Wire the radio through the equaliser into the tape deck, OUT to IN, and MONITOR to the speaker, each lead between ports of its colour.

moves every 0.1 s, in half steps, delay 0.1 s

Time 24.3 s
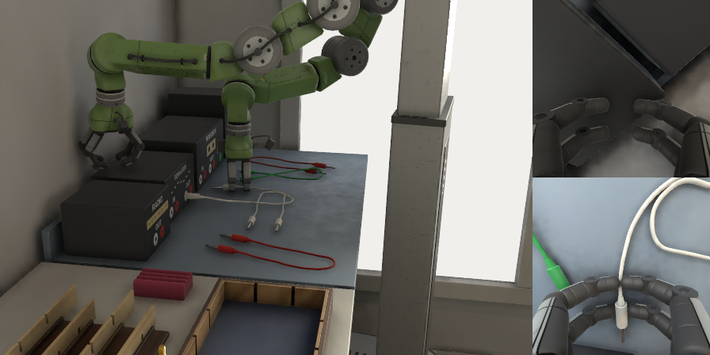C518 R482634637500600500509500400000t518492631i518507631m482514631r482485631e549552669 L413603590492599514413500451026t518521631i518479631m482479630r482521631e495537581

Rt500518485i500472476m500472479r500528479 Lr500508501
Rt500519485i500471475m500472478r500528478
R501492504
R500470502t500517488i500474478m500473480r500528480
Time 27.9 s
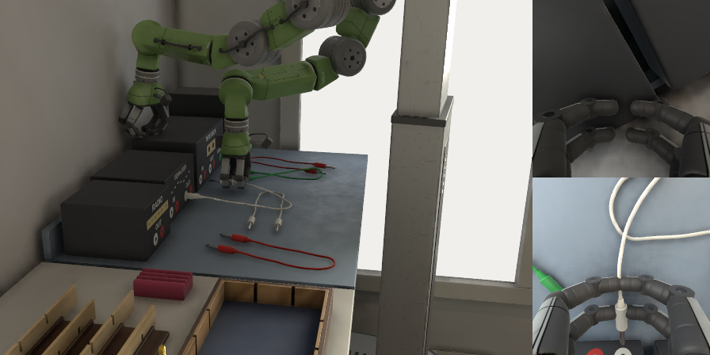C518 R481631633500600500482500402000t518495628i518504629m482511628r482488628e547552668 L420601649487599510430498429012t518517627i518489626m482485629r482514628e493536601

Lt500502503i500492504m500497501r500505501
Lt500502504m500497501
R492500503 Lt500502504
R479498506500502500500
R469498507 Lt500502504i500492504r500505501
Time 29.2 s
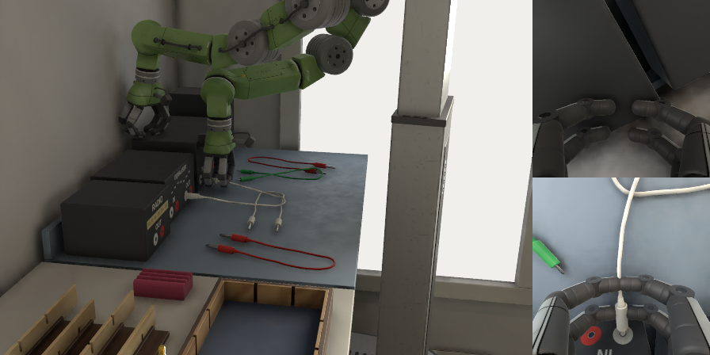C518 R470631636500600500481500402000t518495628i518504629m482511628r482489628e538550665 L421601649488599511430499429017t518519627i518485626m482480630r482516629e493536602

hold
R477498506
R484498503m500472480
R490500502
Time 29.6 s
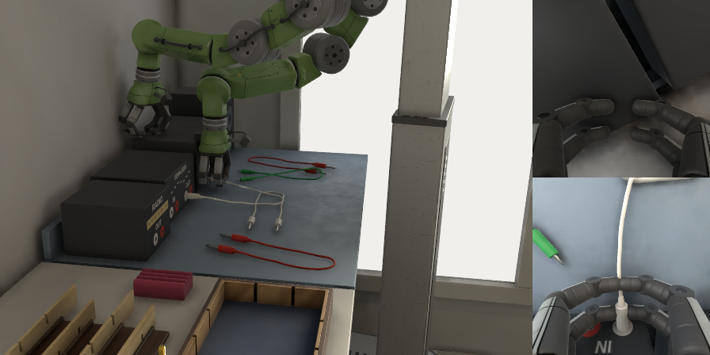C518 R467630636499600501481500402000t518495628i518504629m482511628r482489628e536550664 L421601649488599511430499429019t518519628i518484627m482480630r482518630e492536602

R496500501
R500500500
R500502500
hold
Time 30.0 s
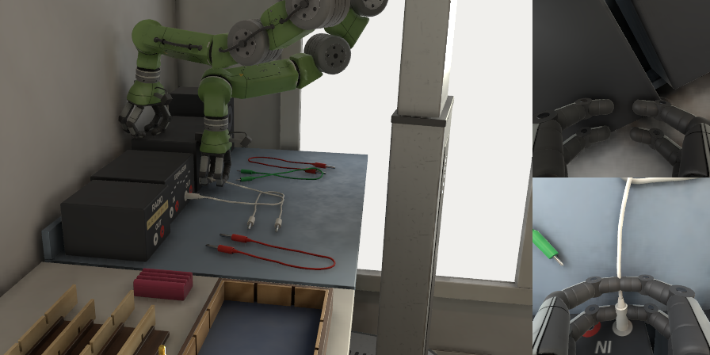C518 R467630636498600501481500402000t518495628i518504629m482511628r482489628e537550665 L421601649487599510430499429019t518519628i518484627m482480630r482518630e493536602

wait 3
R500502502
R502504502
hold
hold
R500504500t500515489i500475480m500474482r500526482 L500514498500500498500t500502503
Rt500505495i500489491m500486492r500514492 L500508498t500503503i500495504m500498501r500503501
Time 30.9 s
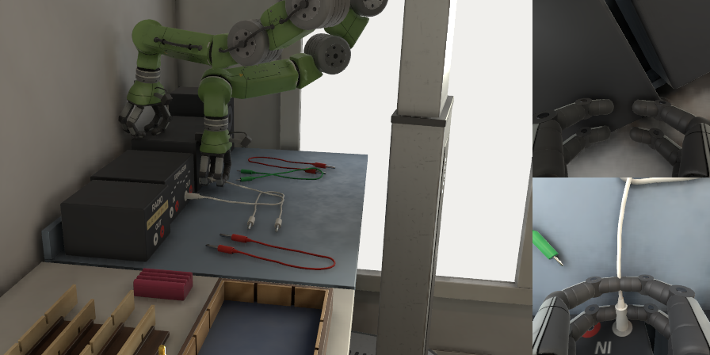C518 R467630636498600500481500402000t518495628i518504629m482511628r482489628e537550665 L421601649487599510430499429019t518519628i518484627m482480630r482518630e493536602

R498504502t500490502i500508500m500502500r500498500 Lt500504503i500493504m500497501r500505501
Rt500485502i500517502m500510502r500491502 L500508498502500500500
R498504502t500484503i500520502m500511502r500490502 Lt500505503i500491504m500498500r500506501
R498502500i500515502m500510502r500490502 Lt500505504i500490505
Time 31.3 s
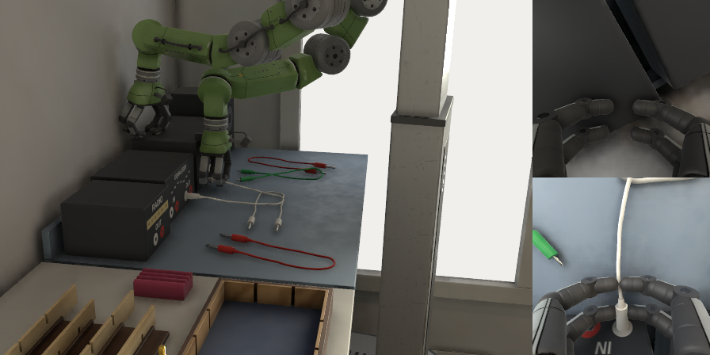C518 R467630636498600500481500402007t518487629i518510629m482514629r482486629e537550665 L421601649487599511430499429020t518520628i518484627m482478631r482519630e493536601

Rt500497500i500505501m500504501r500496501 Lt500506504i500489505r500506500
R500496500t500501499m500500501 L500506498t500507504i500487505r500507500
R502484500t500502500i500498500r500501500 L500498498500500498500t500507505i500487506
R506470501 L498488500499500496500t500508505i500487506r500506500
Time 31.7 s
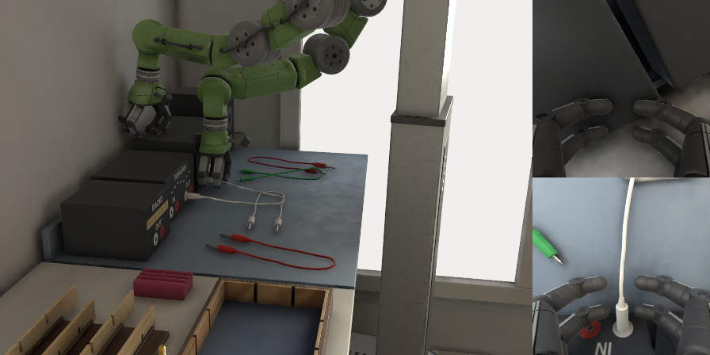C518 R467630636499600500481500402029t518478630i518522631m482523631r482478631e537550665 L421601650487599511430499429023t518521628i518481628m482477631r482521630e493536601

R518466513498492500500m500499500 L502474514502502498500i500489505r500505500
R532470531496480501500 L509462533502504502500t500504503
R558472555496462499500 L521462563503508504500t500498500i500501500
R578472570498446498500 L530472582503510504500t500503498i500499498m500502500r500499501
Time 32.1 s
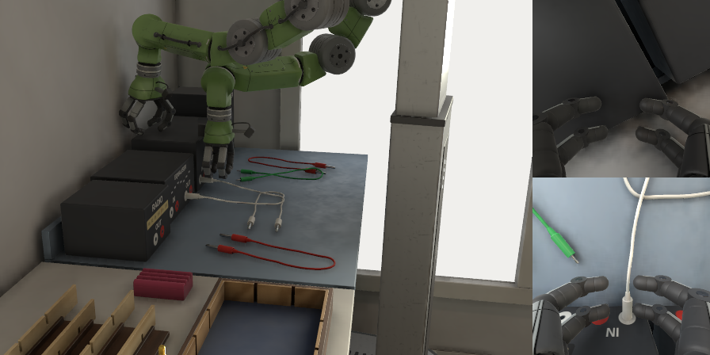C518 R470624639498600499488499401026t519479631i518521631m482521631r482478631e543551668 L422597653489599512429500430043t518528633i518469634m482477631r482526630e493535602

R587468573502440498500 L528486570503508504500t500498497i500505497r500496500
R583464563504442499500 L520492545505504503500t500494498i500508498r500495500
R564470544506454499500 L511496520t500493499i500509499r500495500
R541482526506470499500 Li500506500
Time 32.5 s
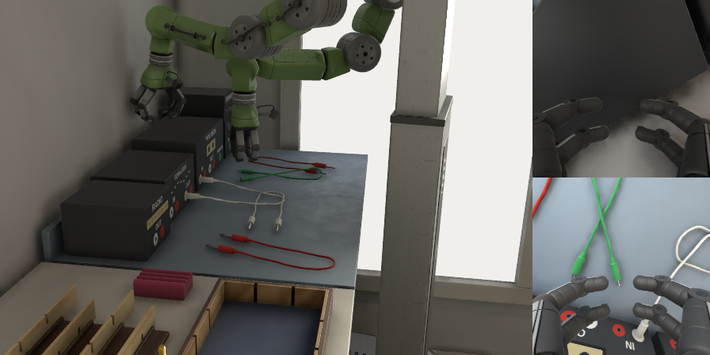C518 R487617653499600498527498404026t519479631i518521631m482521631r482478631e561550675 L427593667487598514425500434038t518526631i518473631m482478631r482524631e494534608

R518492511504486499500 Lt500501500i500501500m500501500r500499500
Lt500499498i500505497m500506497r500494497
Lt500501500i500501500m500501500r500499500
Lt500498499i500505498m500503498r500496498
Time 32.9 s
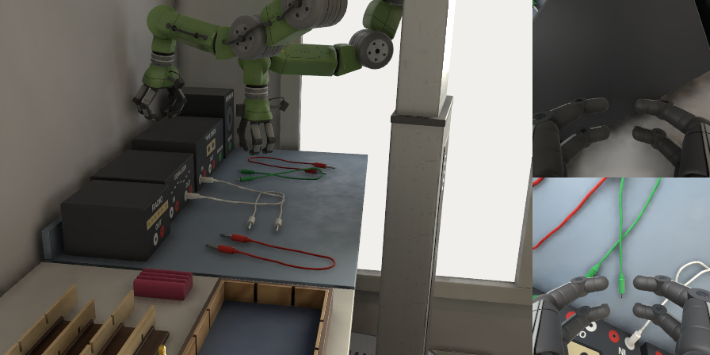C518 R492615657500600500540500409026t518479631i518521631m482521631r482478631e567548676 L427593668487598515425500434028t518523630i518478630m482480630r482521630e494534608

Lt500499501i500499501m500497501r500502501
hold
R502498498 L501498496
R504496497
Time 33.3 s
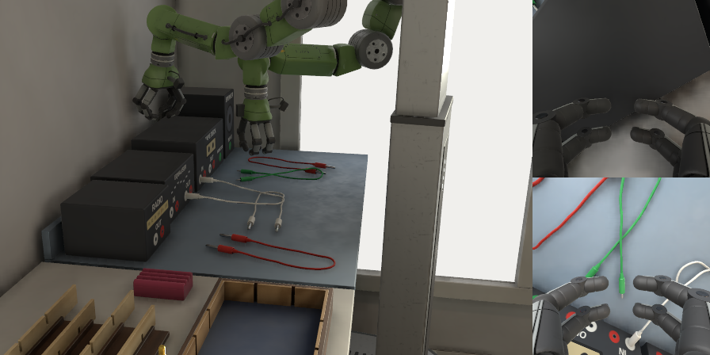C518 R492615657500600500540500408026t518479631i518521631m482521631r482478631e567548676 L427593668487598515425500434025t518521630i518480630m482480630r482520630e494534608

hold
hold
hold
R502512500
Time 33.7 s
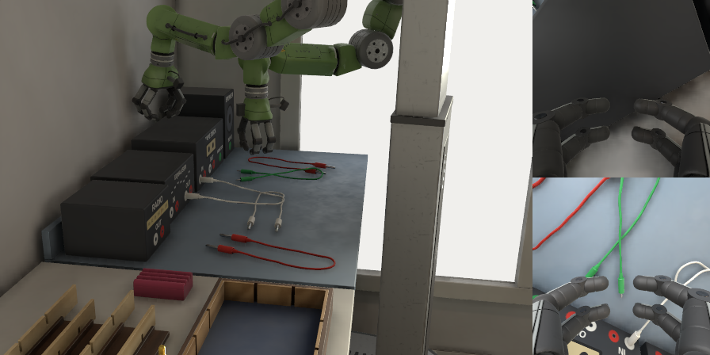C518 R492614657500600500540500408026t519479631i518521631m482521631r482478631e567548676 L427593667487598515425500434026t518521630i518479630m482479630r482520630e494534608

R500528500
R500550498500498500500
R502568498
R502568498
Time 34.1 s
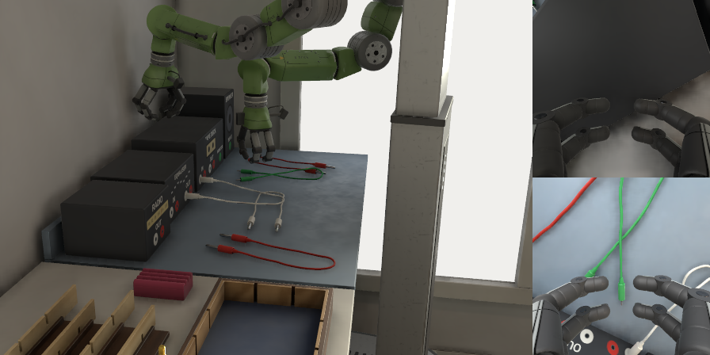C518 R492622657500600500541500409026t518479631i518521631m482521631r482478631e566549676 L427593667487598515425500434026t518521630i518479630m482479630r482520630e494534608

R502558498
R502544500
R502530500
R502514500
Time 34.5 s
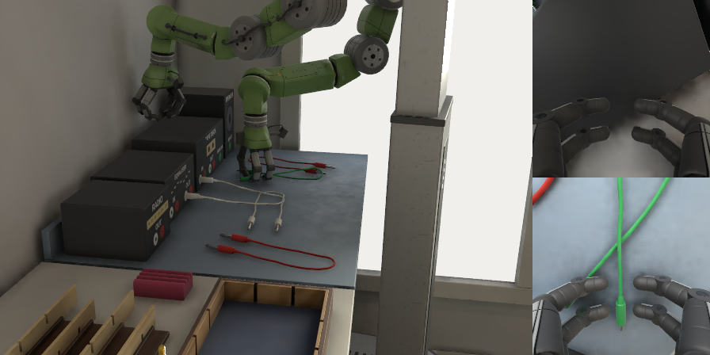C518 R492634657500600500541500409026t519479631i518521631m482521631r482478631e565552675 L427593667487598515425500434026t518521630i518479630m482479630r482520630e494534608

hold
Rt500504500i500495500m500495500r500505500
hold
hold
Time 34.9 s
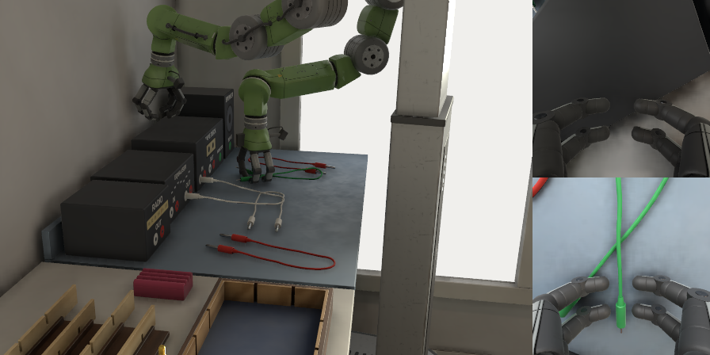C518 R492634657499600500541501409024t519480630i518520630m482520630r482479630e564552675 L427593667487598515425500434026t518521630i518479630m482479630r482520630e494534608

Rt500503501i500496501m500496501r500505501
Ri500496501m500496501
Rt500503501i500496501m500496501r500505501
Rt500503500i500495500m500495500r500505500
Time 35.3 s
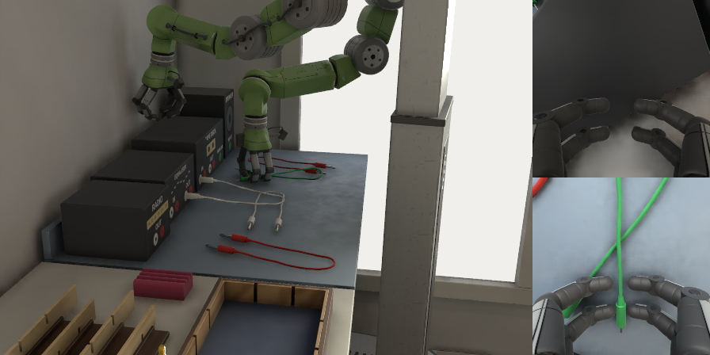C518 R492634657499600500541501409013t519485631i518514630m482514630r482486631e564552675 L427593667487598515425500434026t518521630i518479630m482479630r482520630e494534608

Rt500504500i500495500m500495500r500505500
Rt500504500i500495500m500501500r500500499
Rt500504500i500496500m500501500r500499500
Rt500504500i500495500
